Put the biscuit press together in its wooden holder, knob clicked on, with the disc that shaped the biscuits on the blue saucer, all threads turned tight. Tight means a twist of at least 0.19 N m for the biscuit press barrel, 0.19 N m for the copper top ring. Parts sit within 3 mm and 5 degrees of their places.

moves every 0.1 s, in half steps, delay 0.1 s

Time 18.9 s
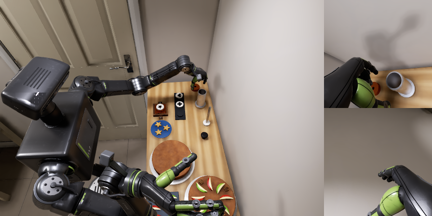C550 R517601287593484533529480407096t515488623i521606624m504606625r487607622l472604602e473689281 L546705458499600499415499448046t515496624i515411625m506457574r490460566l479461559e458692448

hold
hold
Li500499500m500500501
Lt500504501i502494501m499499514
Lt500510500i505489500m499484536
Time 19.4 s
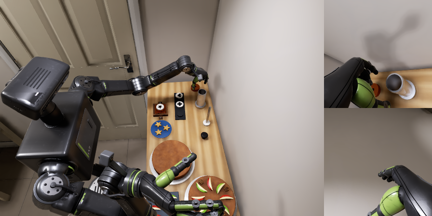C550 R517601287593484533529480407096t515488623i521606624m504606625r487607622l472604602e473689281 L546705458500600499415499448048t515496625i515409626m506457577r490460566l479461559e458692448

Lt500514499i506487499m499453548
Lt500513498i507489498m501441536
Lm501456515
Lt500503499m501476501
hold
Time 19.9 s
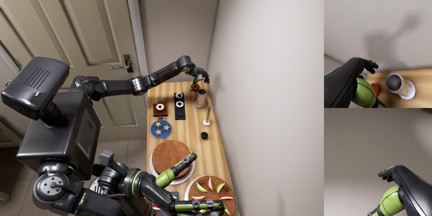C550 R517601287593484533529480407096t515488623i521606624m504606625r487607622l472604602e473689281 L546706458500600499415499448096t515512623i524394624m506399625r490460566l479461559e458693448

hold
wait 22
L499498496t500498501i500502501m500502501
L506500485t500483501i500516501m500513500
L516504472
L516510472502500498500m500511500
